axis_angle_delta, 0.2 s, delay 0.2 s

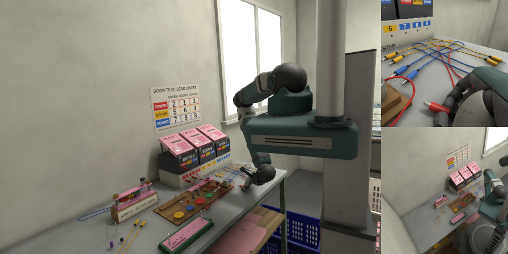R 317 -203 -4, 60 7 -80, 12 -99 1, 0, tips 19 37 105, 19 59 106, 6 45 64. Camera -76 733 527, 58 -79 -18, -81 -57 -10

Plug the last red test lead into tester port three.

position: 1.9 -2.7 0.3; rotation: -0.05 0.99 -0.14 1.0; thumb: -0.1 0.2 -0.1; index: 0.0 -0.2 0.0; middle: 0.0 0.1 -0.1
